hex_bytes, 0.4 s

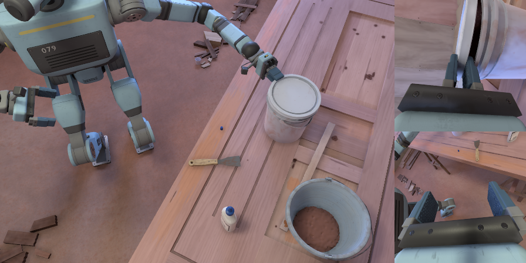R -489 821 623, 85 49 20, 16 12 -98, 94. L 285 995 877, 55 7 -83, -3 100 6, 14. Camera 2025, -3 84 54, 100 3 0

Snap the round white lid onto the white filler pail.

8008007FF80080080000080A81C80E7D68017FAB20
